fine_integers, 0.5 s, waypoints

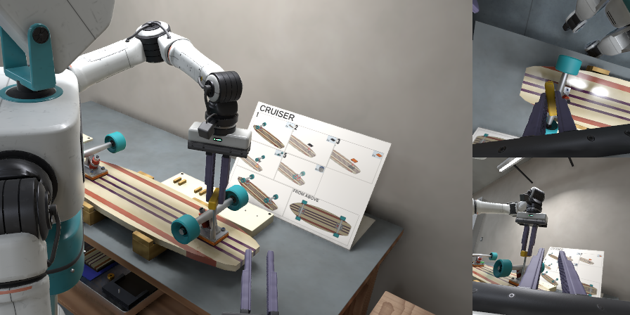R 449 -179 190, 28 88 37, 95 -30 0, 30. L 426 48 192, 0 0 -100, -88 48 0, 17. Base. Camera 151 -827 748, 30 84 -44, 95 -30 8
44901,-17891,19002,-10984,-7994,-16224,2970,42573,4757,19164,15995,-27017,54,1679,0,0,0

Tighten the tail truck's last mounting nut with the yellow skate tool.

44900,-17870,18997,-10962,-7981,-16234,2970,42580,4768,19164,-168,-31393,36,104,-6,-1,-3
